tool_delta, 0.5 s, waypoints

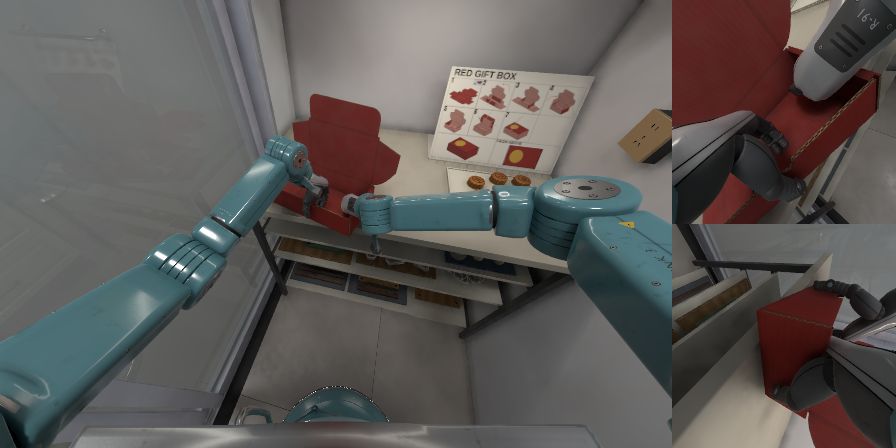R 88 477 465, 50 61 62, -84 16 52, 5, tips 15 39 123, 20 59 124, 5 58 124. L -64 480 460, -14 98 -15, -52 -20 -83, 52, tips 15 -13 124, 20 -81 125, 5 -79 125. Base. Head 0 50. Camera 1305, 0 77 64, 100 0 0

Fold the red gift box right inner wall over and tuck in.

R508499513502496497495t501513495i500491497m500497499 L500497507497500501499t500499500i501500500m500500500 B500500500
